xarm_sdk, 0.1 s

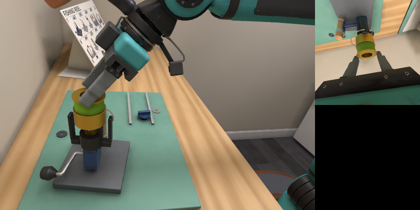R 798 -252 226, 59 -20 -78, 33 95 0, 53. Base. Camera 881 82 408, -49 -70 -52, -85 51 11
arm.set_servo_cartesian([798.3, -252.3, 226.2, -179.9, 38.6, 161.0])
arm.set_gripper_position(407)
base.move(0.0, 0.0, 0.0)

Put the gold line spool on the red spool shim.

arm.set_servo_cartesian([798.1, -252.6, 220.7, -179.9, 38.5, 161.0])
arm.set_gripper_position(355)
